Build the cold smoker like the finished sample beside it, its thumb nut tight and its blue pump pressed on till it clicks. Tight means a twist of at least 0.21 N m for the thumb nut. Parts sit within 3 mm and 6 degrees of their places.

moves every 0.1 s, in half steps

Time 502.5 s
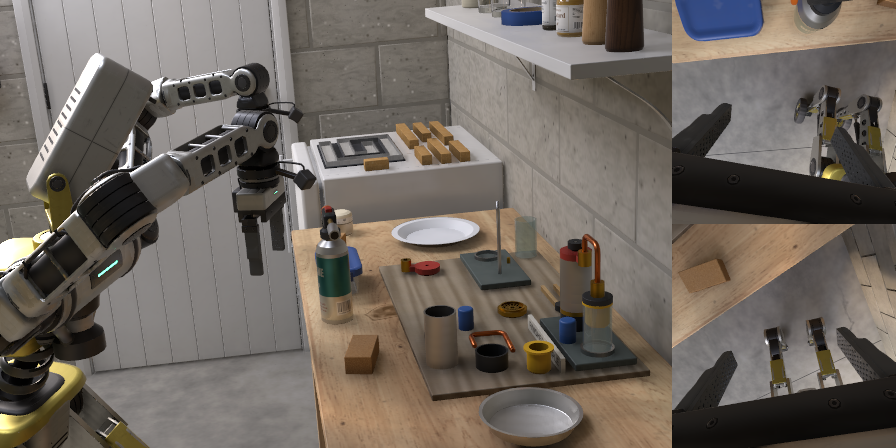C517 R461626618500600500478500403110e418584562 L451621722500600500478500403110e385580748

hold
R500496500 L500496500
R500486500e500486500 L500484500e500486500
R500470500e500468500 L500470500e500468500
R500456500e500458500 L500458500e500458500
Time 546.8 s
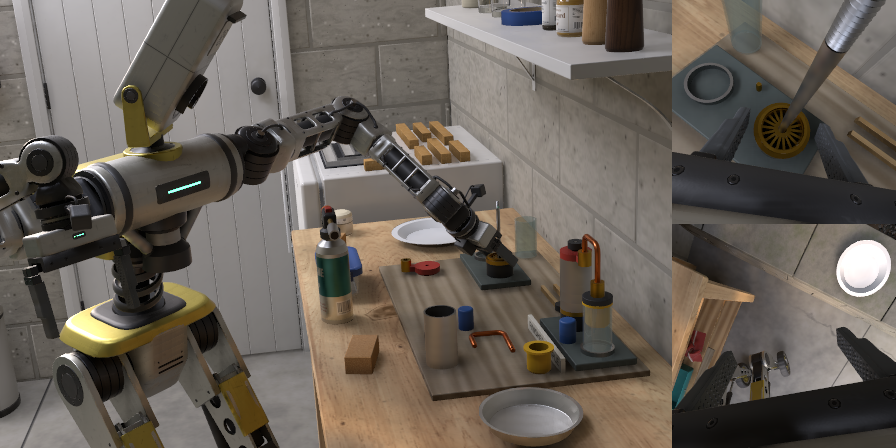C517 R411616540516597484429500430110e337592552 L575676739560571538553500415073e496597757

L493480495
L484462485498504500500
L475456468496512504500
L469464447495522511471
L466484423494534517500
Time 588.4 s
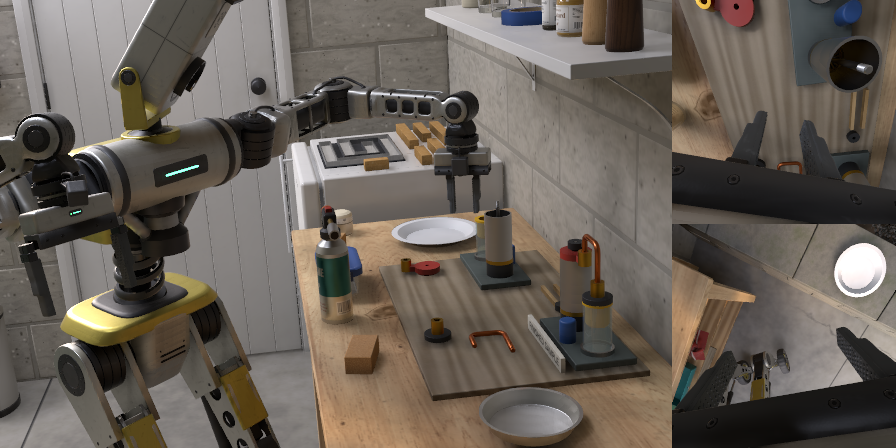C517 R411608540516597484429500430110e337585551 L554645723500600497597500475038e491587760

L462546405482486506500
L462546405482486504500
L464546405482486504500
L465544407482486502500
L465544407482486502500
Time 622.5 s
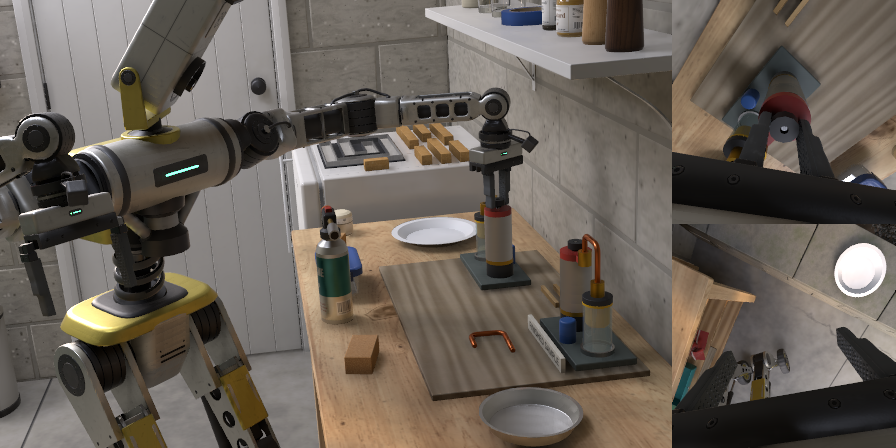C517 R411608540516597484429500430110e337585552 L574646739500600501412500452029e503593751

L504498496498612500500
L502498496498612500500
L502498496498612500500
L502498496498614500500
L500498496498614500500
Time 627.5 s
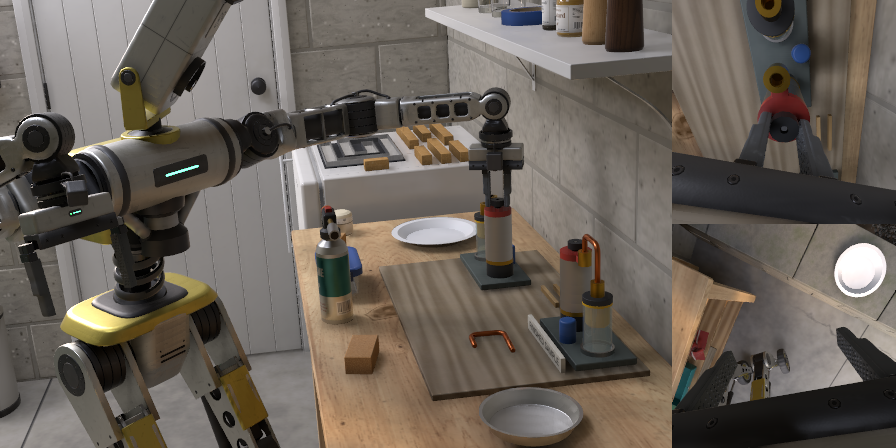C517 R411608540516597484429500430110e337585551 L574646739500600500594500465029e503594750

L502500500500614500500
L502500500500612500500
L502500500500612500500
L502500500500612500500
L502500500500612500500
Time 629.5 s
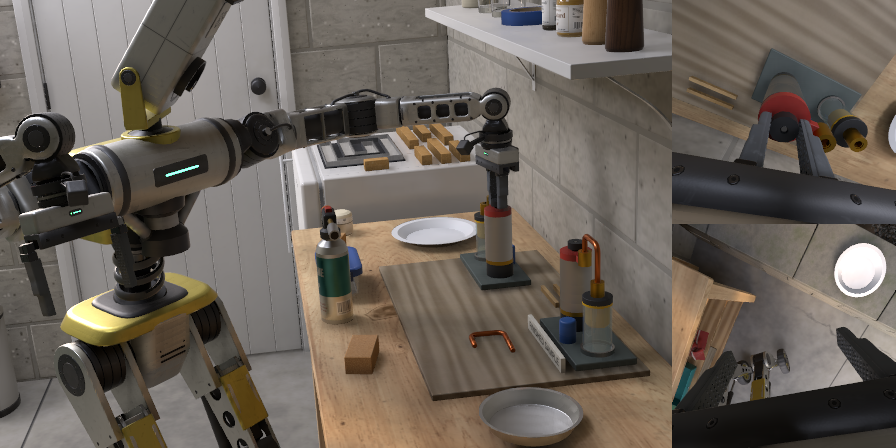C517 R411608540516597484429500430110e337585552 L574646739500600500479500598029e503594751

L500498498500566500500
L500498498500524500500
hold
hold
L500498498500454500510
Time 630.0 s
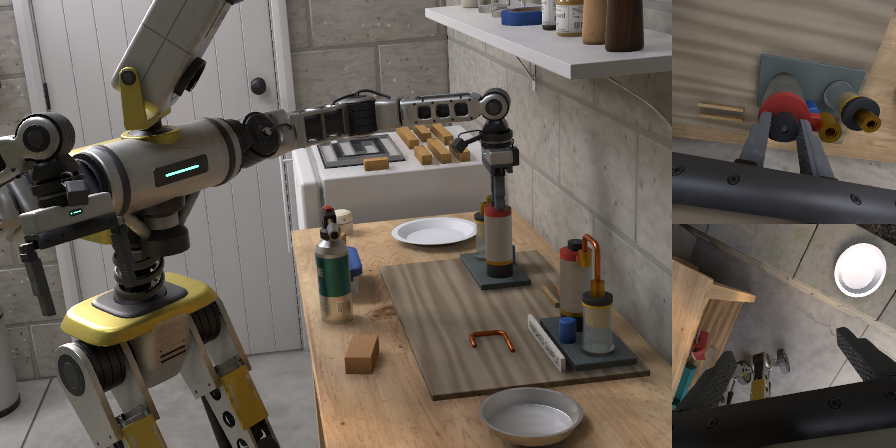C517 R411608540516597484429500430110e337585551 L574646739500600500495500600031e503594751

L500498498500408500500
L500500500500390500500
L500500502500388500500
L498500502500388500500
L498500500500388502500
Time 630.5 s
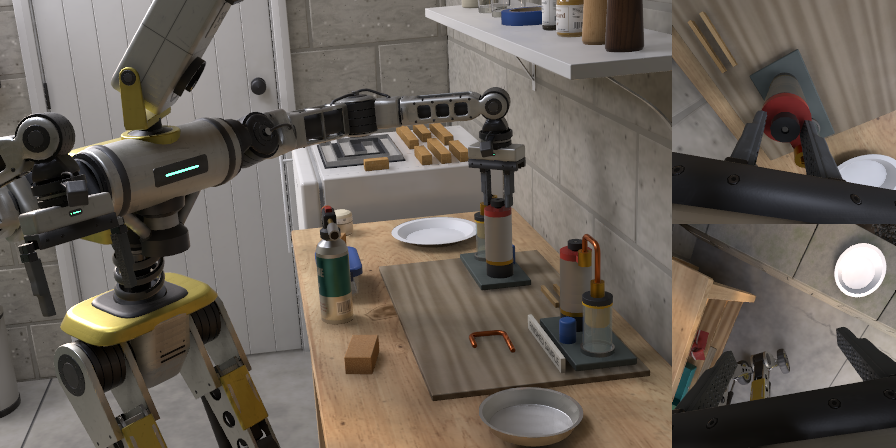C517 R411608540516597484429500430110e337585552 L574646739500600500413500549039e503594751

L500500500500388502500
L500502500500388500500
L500500500500388500500
L500500500500388500500
L500500500500388500500
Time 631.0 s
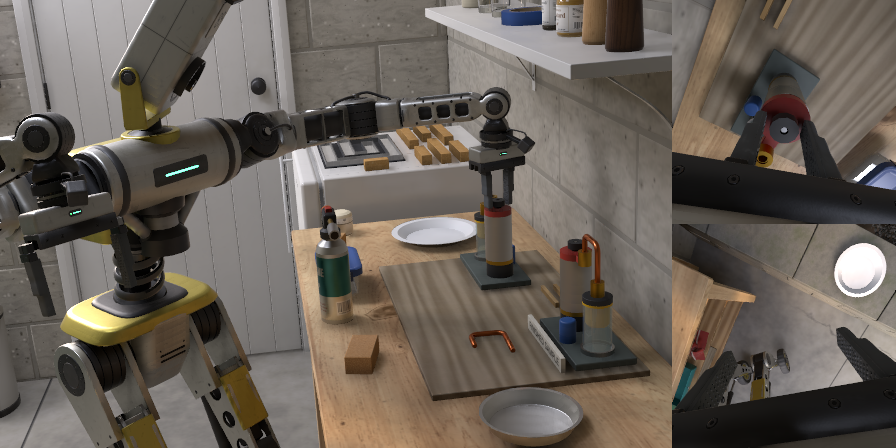C517 R411608540516597484429500430110e337585552 L574646739500600500413500450039e503595750

L500500500500388500500
L500500500500388500500
L500502500500388500500
L500500500500386500500
L500500500500386500500
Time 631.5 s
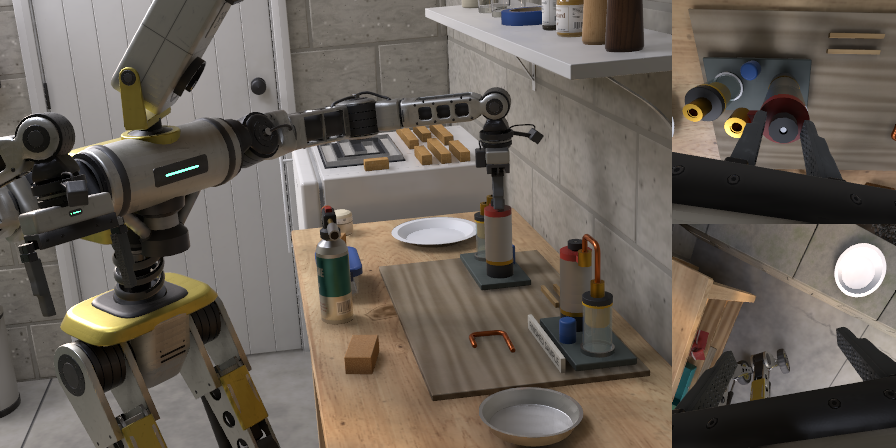C517 R411608540516597484429500430110e337585552 L574646739500600500499500400039e503595750

L500500500500388500500
L500500500500388500500
L500500500500388500500
L500500500500388500500e498490504
L500500500500388500500
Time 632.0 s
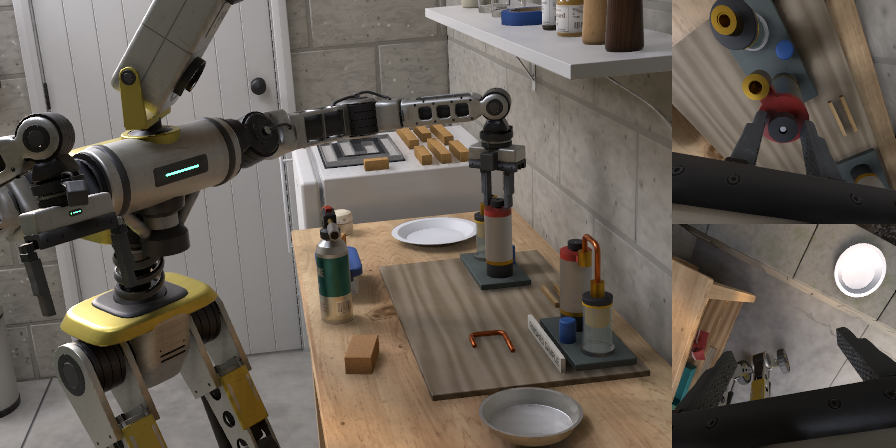C517 R411608540516597484429500430110e337585552 L574646739500600500586500448039e503595750

L500498500500388498500
L500500500500388500500
L500500500500388500500
L500500498500388500500
L500500500500388500500
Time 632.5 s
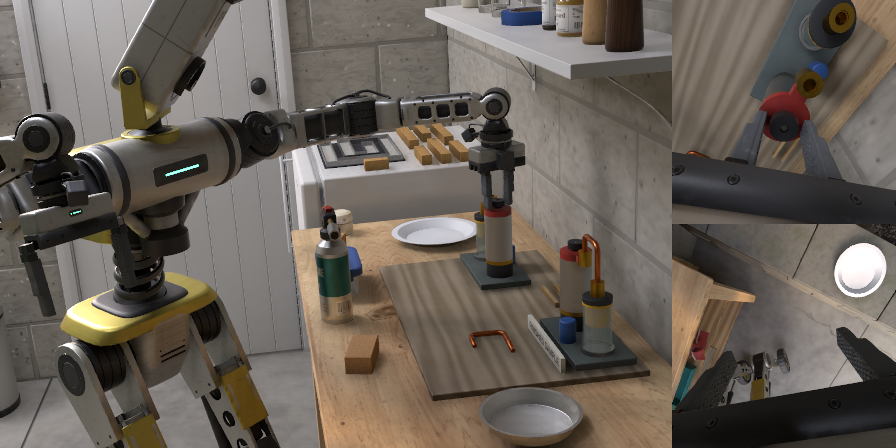C517 R411608540516597484429500430110e337585552 L574646739500600500588500547039e503594750

L500500500500388500500
L500500500500402500481
L500500500500480500500
L500500500500562500500
L500500500500604500500
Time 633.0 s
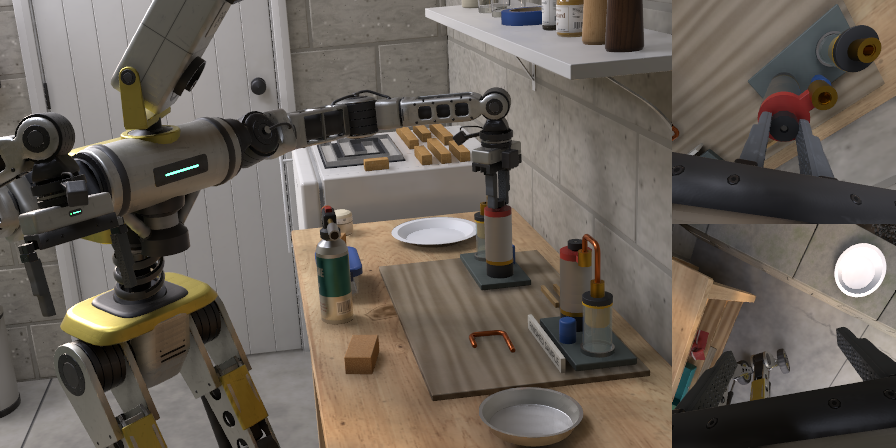C517 R411608540516597484429500430110e337585552 L574646739500600500578500562028e503594750

L500500500500612500500
L500500500500614500500
L500500500500614500500
L500500500500612500500
L500500500500612500500
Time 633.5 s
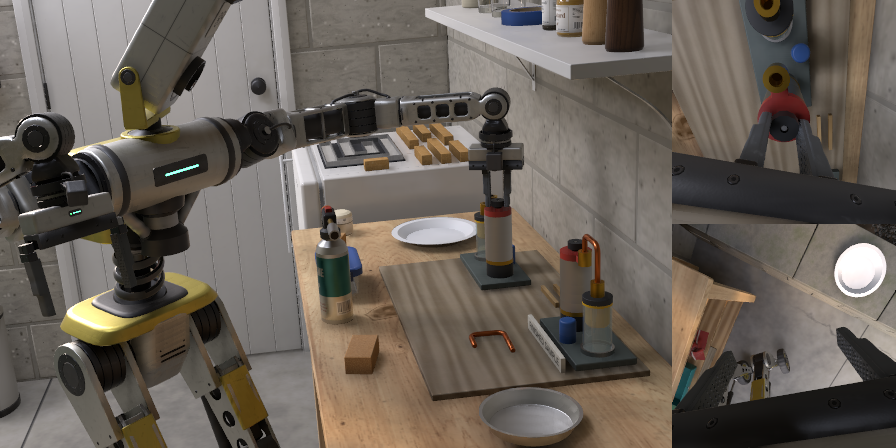C517 R411608540516597484429500430110e337585552 L574646739500600500593500464028e503594751

L502500500500612500500
L502500500500612500500
L502500500500612500500
L502500500500612500500
L502500500500612500500
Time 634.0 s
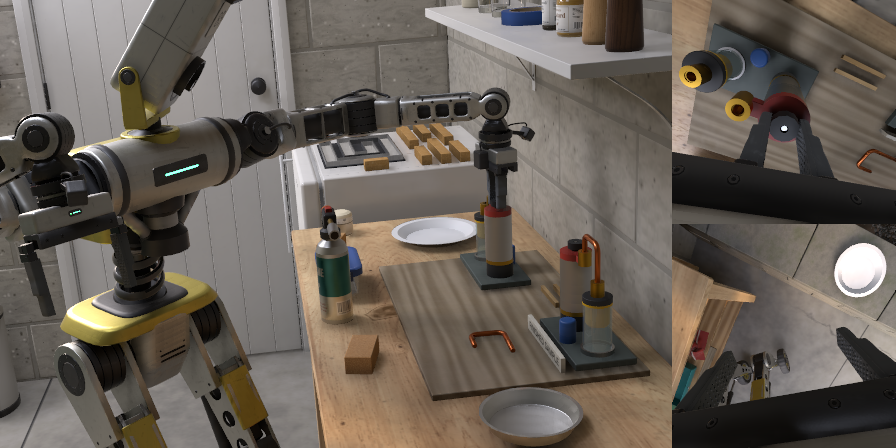C517 R411608540516597484429500430110e337585552 L574646739500600500517500401028e503594751

L504498500500614500500
L504498498500614500500
L504498498500612498500
L504498498498612498500
L504498498498612498500
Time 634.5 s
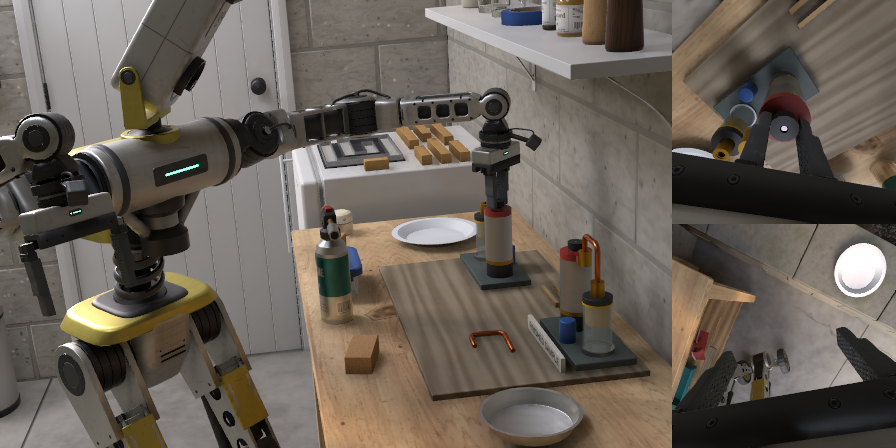C517 R411608540516597484429500430110e337585552 L574646739499600501424500435028e503594750

L504498498498612498500
L502498496500614500500
L502498496500614500500
L502498496498612500500
L502498496498612500500
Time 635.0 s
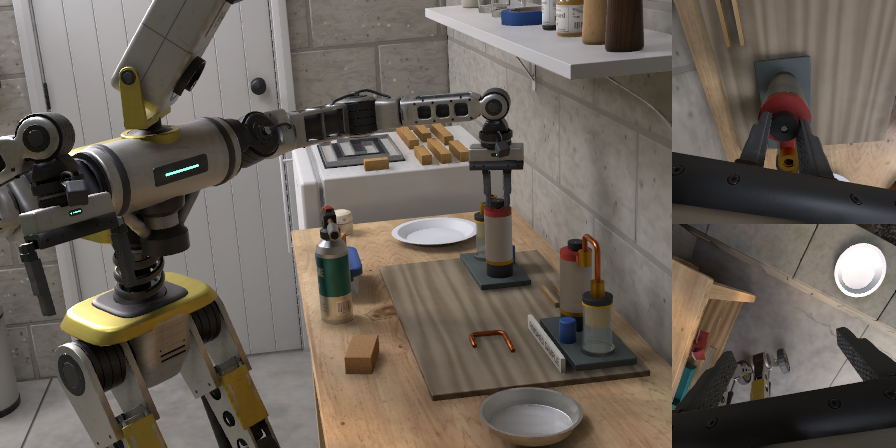C517 R411608540516597484429500430110e337585552 L574646739500600501405500532028e503594750

L500498496498612500500
L500498496500614500500
L500498496500614500500
L500498496500612500500
L500498496500604500500
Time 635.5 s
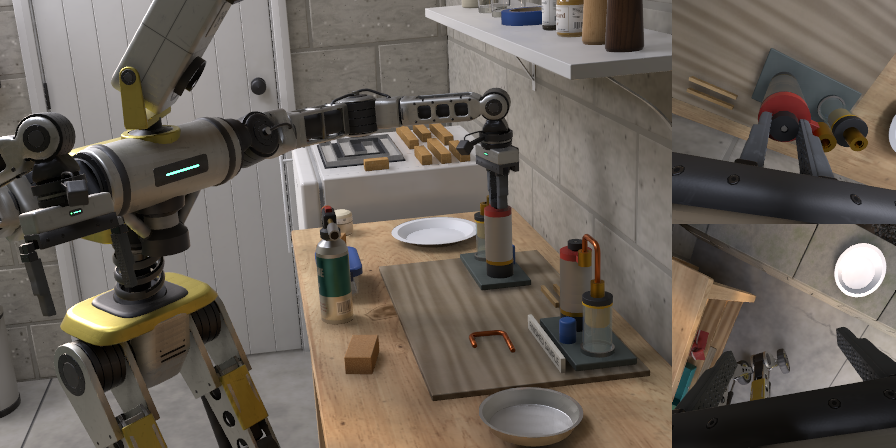C517 R411608540516597484429500430110e337585552 L574646739500600500479500598028e503594751

L500498498500566500500
L500498498500526500500
hold
hold
L498498498500456500511
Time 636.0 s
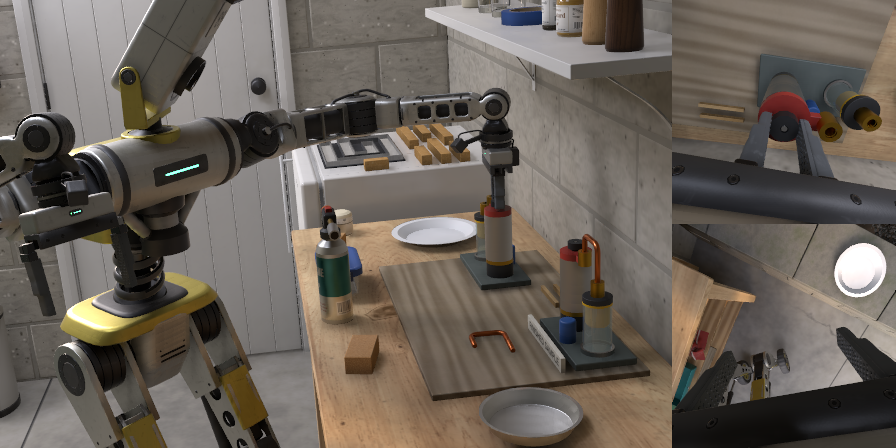C517 R411608540516597484429500430110e337585552 L574646739500600500496500600028e503594751

L498498498500410500500
L500498498500392500500
L500500500500392500500
L500502502500392500500
L500500502500392500500
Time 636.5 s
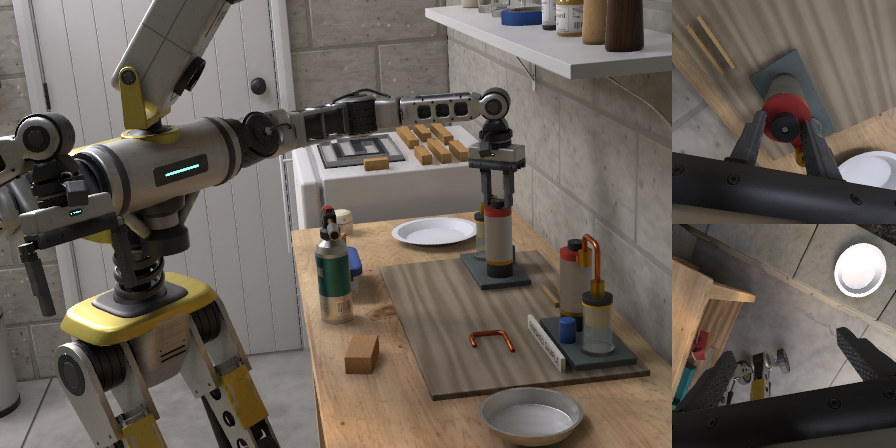C517 R411608540516597484429500430110e337585552 L574646739500600500415500552039e503594751

L500500500498392500500
L500500500500390500500
L500500500500390500500
L500500500500392500500
L498500502500392500500
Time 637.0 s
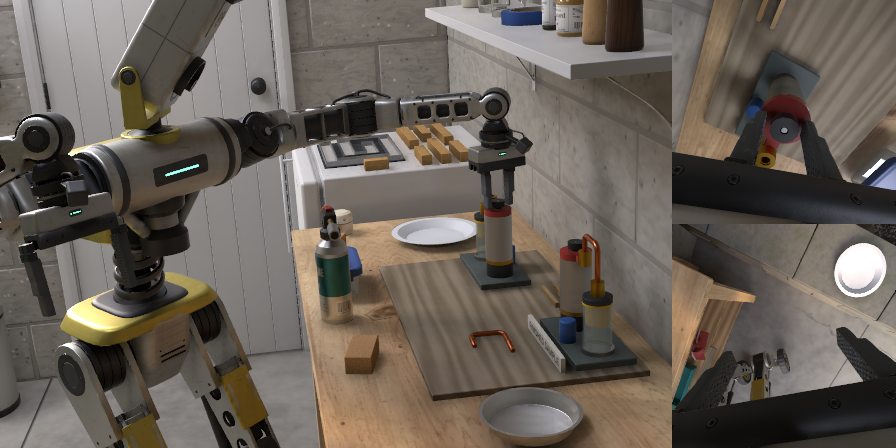C517 R411608540516597484429500430110e337585552 L574646739500600500410500456039e503594750

L498500500498392500500
L500500500500392500500
L502500500500392500500
L500500500498392500500
L498500500498392500500
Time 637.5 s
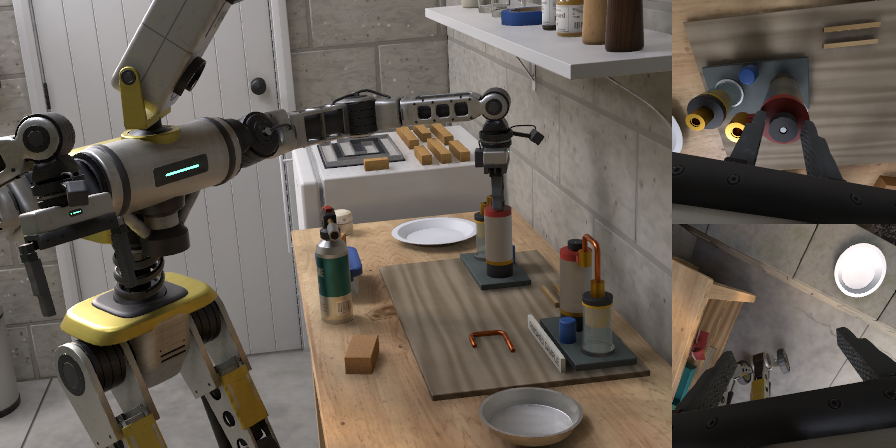C517 R411608540516597484429500430110e337585552 L574646739500600500488500401039e503594750

L500500500500392500500
L502500498500392500500
L500500500500392500500
L500500500500392500500
L500500500500392500500
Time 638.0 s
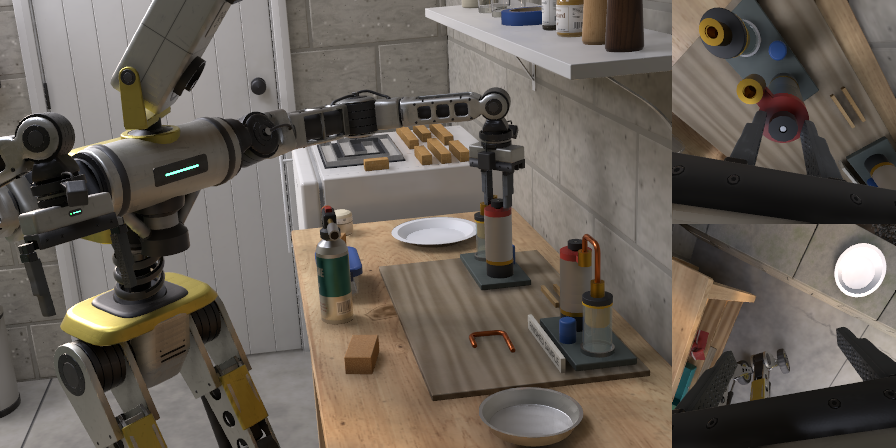C517 R411608540516597484429500430110e337585552 L574646739500600500577500436039e503594750

L500500500500392500500
L500500500500392500500
L500500500500392500500
L500500500498392500500
L500500500500406500480
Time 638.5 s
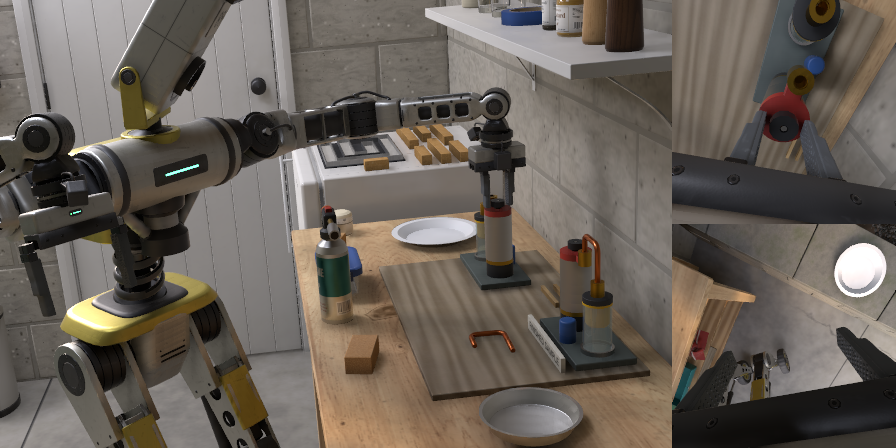C517 R411608540516597484429500430110e337585552 L574646739500600500596500528034e503595750

L500500500500478500500
L502500498500558498500
L500500498500598498500
L502500500500606500500
L502500500500608500500
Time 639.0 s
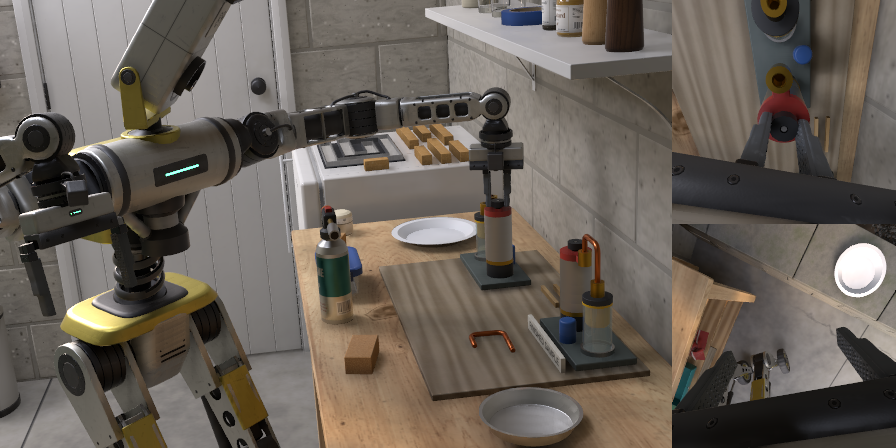C517 R411608540516597484429500430110e337585552 L574646739500600500595500470027e503595750

L502500500500608500500
L502500500500606500500
L502500500500606500500
L502500498500606500500
L502500498500606500500
